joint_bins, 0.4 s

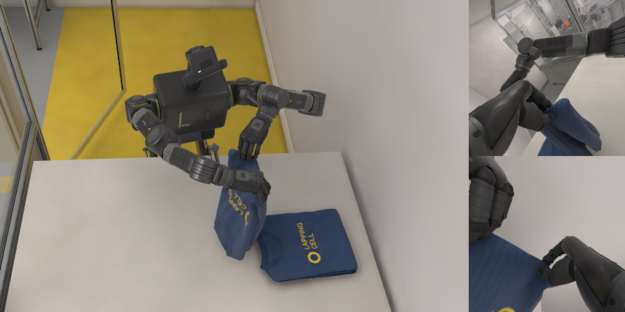R joints 121 -2 -50 16 107 -74 -46, 678 51 1187, 16 47 -87, 30 82 49, 3, tips 19 35 125, 22 53 126, 9 53 128, -13 48 122, -28 49 110. L joints 125 35 -67 92 98 -70 17, 515 44 1188, 22 -26 -94, -61 72 -34, 2, tips 13 -34 124, 22 -52 126, 3 -52 126, -13 -49 122, -28 -49 109. Torso joints 168. Base. Camera 1511 -432 2465, -59 27 -76, 33 94 8

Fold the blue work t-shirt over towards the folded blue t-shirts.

128 128 128 127 128 128 128 1 128 128 128 128 128 128 128 128 128 128 128 128 128 128 128 128 128 128 128 128 128 128 0 128 128 128 128 128 128 128 128 128 128 128 128 128 128 128 128 128 128 128
